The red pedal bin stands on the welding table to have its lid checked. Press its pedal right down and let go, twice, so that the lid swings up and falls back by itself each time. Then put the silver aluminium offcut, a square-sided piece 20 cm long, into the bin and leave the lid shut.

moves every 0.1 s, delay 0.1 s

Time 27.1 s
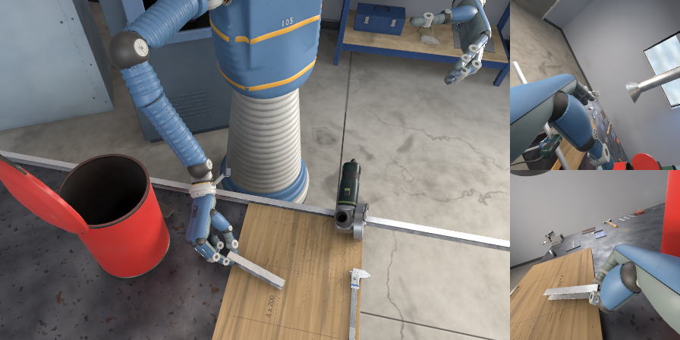C551 R478786389561567458443500418000t528561695i531590698m511570609r481566596e411653480 L626652483411507455455475585154t526517696i537333699m507332700r478331694e668597641

Rm500500495r500501496
R500491502m500500495r500501496
R500476502m500501496r500502497
R499460502
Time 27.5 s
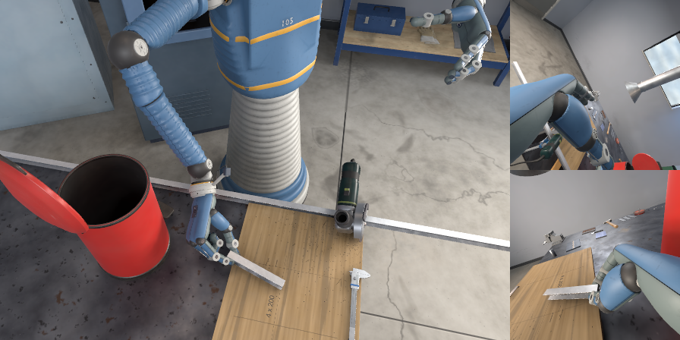C551 R478784389561567457443499418000t527560696i530590698m511570602r481568591e410651481 L626652482411507455455475585154t526517696i537333699m507332700r478331694e668597641

R499447502t501508498i502489497m500502499
R497438502t501511497i502487496e474467518
R494433502t502515495i503484494e459474527
R491431503t502517494i503482493e447486535
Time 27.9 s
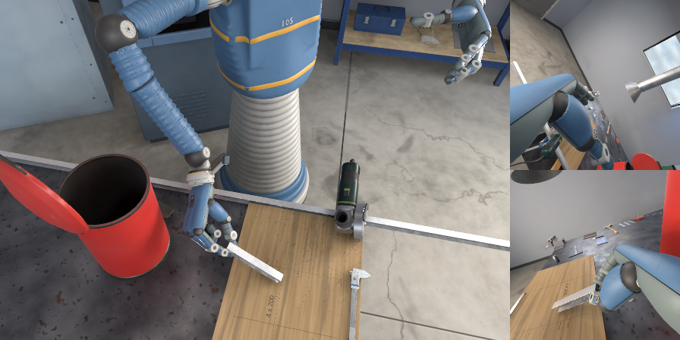C551 R476767389560567457443499418000t527562696i530587698m511572601r481569590e401640487 L627652483411507455455475586154t526517696i537333699m507332700r478331694e668597641

R490433503t502519493i503480492e443497539
R490436504t503522492i504479491e445505540
R491442503e458504533
R493450504t504523492i504478491e472499525
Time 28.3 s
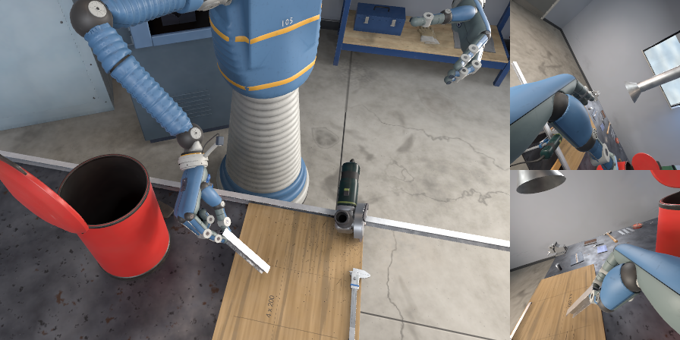C551 R473747390560568458443500418000t527564695i532586697m511572601r481569590e382639500 L626652483411507455455475585154t526517696i537333699m507332700r478331694e668597641

R496465503
R498480502i503477490
hold
R499495502
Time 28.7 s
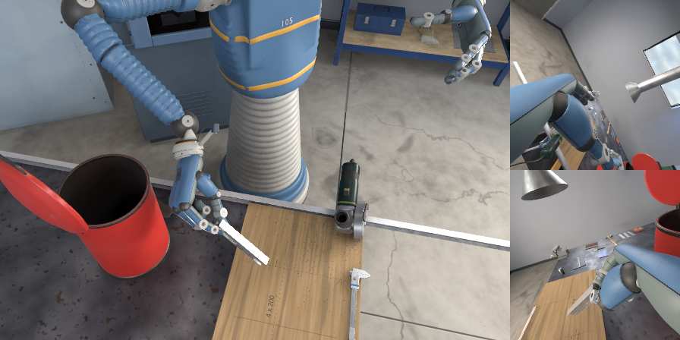C551 R472739390561568458443499418000t526564695i531586698m511572601r481569590e378637505 L627652483411507455455475585154t526517696i537333699m507332700r478331694e668597641

hold
hold
hold
R496483504500502499500
